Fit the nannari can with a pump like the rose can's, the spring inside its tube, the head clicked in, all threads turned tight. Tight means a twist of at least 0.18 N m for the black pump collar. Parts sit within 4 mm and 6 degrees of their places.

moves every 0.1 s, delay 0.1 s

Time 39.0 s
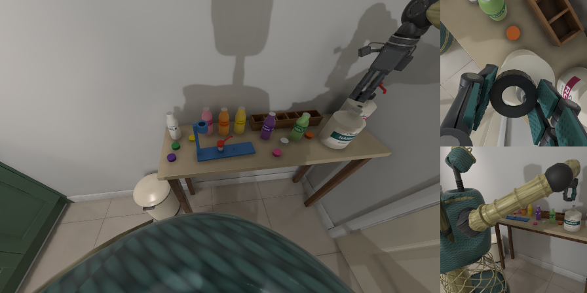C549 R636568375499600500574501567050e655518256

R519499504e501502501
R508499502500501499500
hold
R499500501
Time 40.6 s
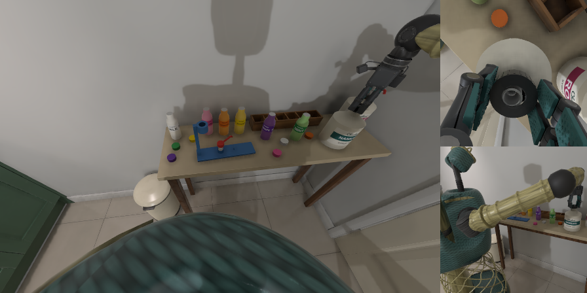C549 R642582376500600500576500565050e658524257

R500508500
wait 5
R499508500
hold
R499508499
R500508499
R501508499
hold
R500508500
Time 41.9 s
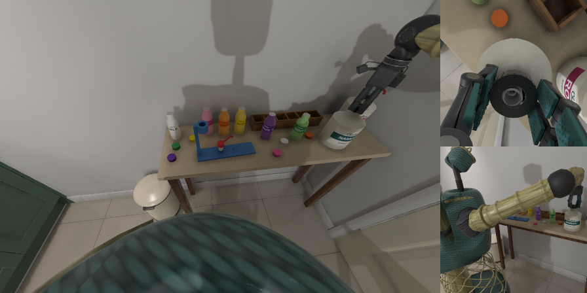C549 R642582376500600500576500565050e658524257

hold
hold
R500505500
R500502500
R500500499
R501499498
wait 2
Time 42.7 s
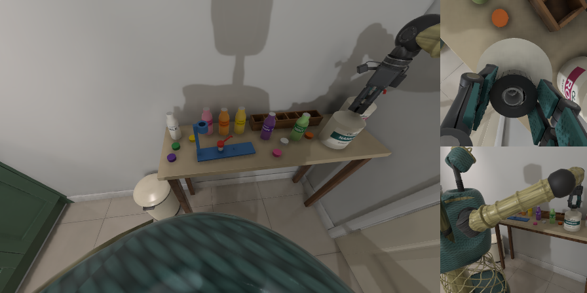C549 R642582376500600500576500565049e657524257

R499499500
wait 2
R499501500
R499503501
R499505501
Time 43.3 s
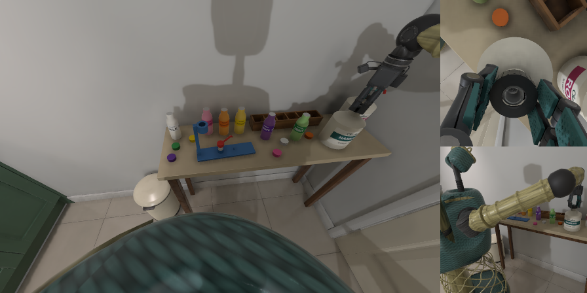C549 R642582375500600500576500565049e657524257

R500505500
R500506500
R500505501
R499503500
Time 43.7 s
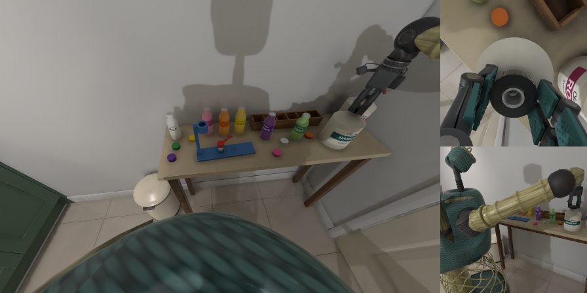C549 R642583376500600500576500565050e657524257

hold
R499503500500500500500
hold
R499503500500502500500e502505500
R499503500500511500500
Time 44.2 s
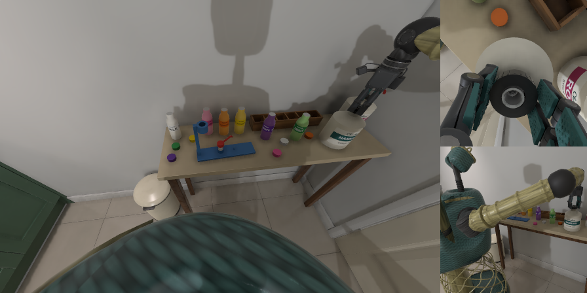C549 R642583376500600500576500564049e658525257

R499503500500522500500
R499503500500536500500e497493500
R499503500499547500500
R499503500499551500500e494489501
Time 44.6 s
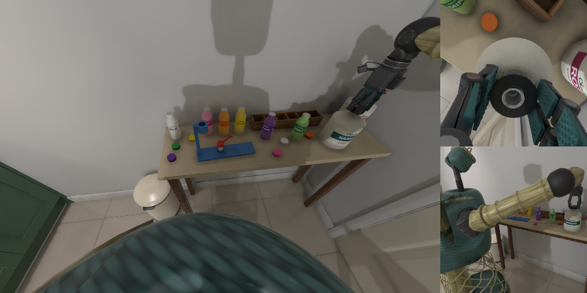C549 R642583376500600500593500538049e657523256

R499503500499552499500
R499503500499552500500e494489500
R499503500499552500500
R499503500499553500500e492487503
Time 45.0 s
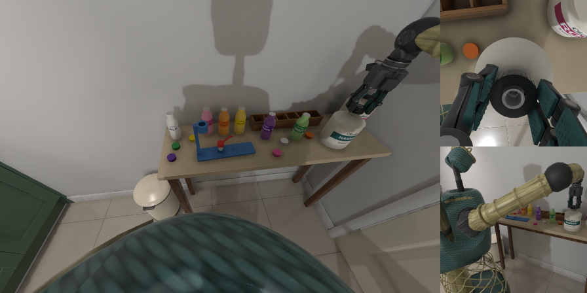C549 R642583376500600501589501454049e654516256

R499503500498553500500
R500503500498552500500e490487503
R500503500498552500500
R500503500498552500500e489486504
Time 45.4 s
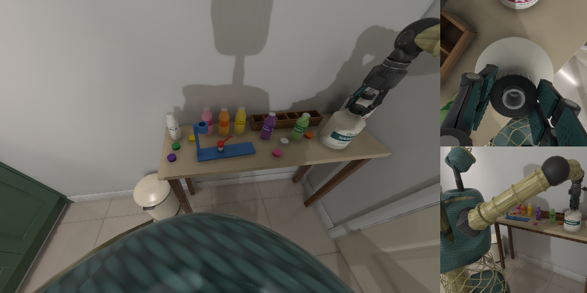C549 R642583376500600501531501405049e650509257

R500503500498552500500e489486504
R500503500498552500500e487486505
R500503500498552500500
R500503500498552500500e484484506
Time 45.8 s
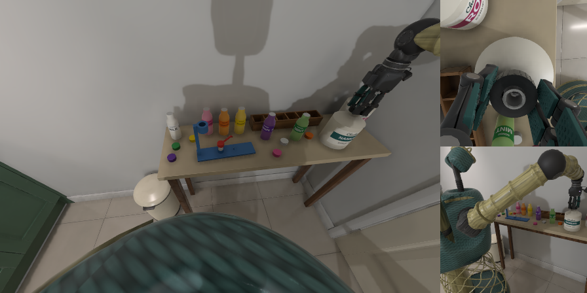C549 R642584376500600502456501410049e644502257

R500503500498551500500
R500503500498542501500e487488506
R500503500498530501500
R500503500498516501500
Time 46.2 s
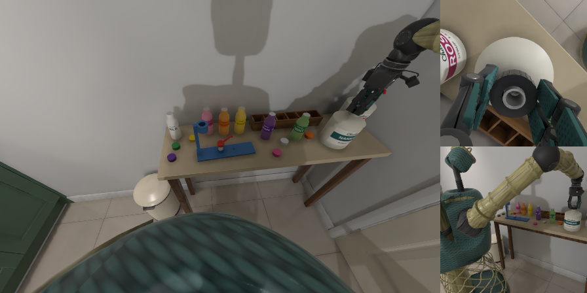C549 R642584376501600501410501457049e638496259

hold
hold
R500500500500500500500
hold
hold
